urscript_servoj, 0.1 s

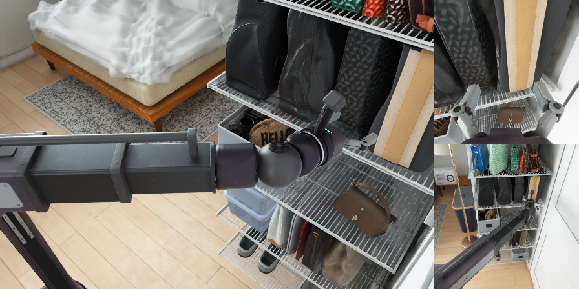R joints -41 115 115 -101 36 -82, 629 655 449, 23 97 -11, 97 -23 1, 70. Torso joints 830. Camera 779 116 902, -49 53 -70, 76 65 -4
servoj([-0.7172, 0.115, 0.115, -1.7583, 0.6307, -1.4301])
rq_move(1)
set_torso([0.830])

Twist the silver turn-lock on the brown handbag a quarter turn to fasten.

set_torso([0.808])
